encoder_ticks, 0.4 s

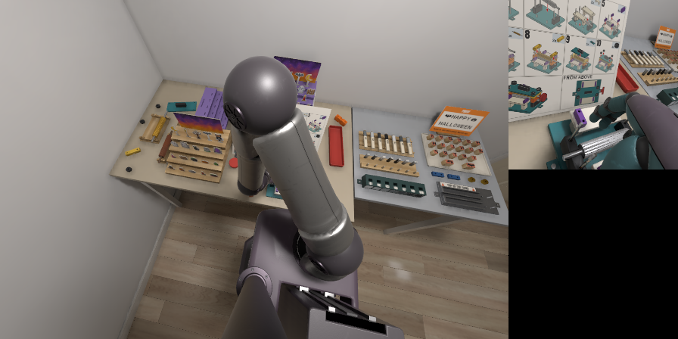R joints -55 43 2 133 90 -44 13, 337 173 148, 20 10 -97, 71 -70 8, 80, tips 15 -1 124, 23 94 126, 6 94 125, -10 40 66, -21 39 60. Torso joints 866. Base. Camera 1 167 880, 42 8 -90, 19 -98 0
1420,2536,2066,3564,3076,1549,2193,80,15,-1,124,23,94,126,6,94,125,-10,40,66,-21,39,60,866,0,0,2048

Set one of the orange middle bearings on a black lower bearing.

1418,2531,2059,3562,2963,1581,2048,80,15,-1,124,23,94,126,6,94,125,-10,40,65,-21,39,60,866,0,0,2048
